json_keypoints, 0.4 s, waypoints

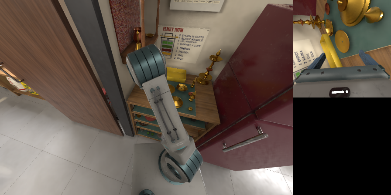R 589 9 104, 49 -60 -63, -40 49 -77, 110. Base. Camera 1 147 671, 65 -2 -76, -4 -100 0
{"arm": {"points": [530.4, 81.2, 180.2, 615.2, -22.6, 154.6, 563.4, 41.3, 54.0]}, "base": [0.0, 0.0, 0.000]}

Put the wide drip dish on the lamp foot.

{"arm": {"points": [528.4, 81.3, 179.9, 608.8, -25.3, 151.9, 558.9, 42.4, 52.8]}, "base": [0.0, 0.0, 0.001]}
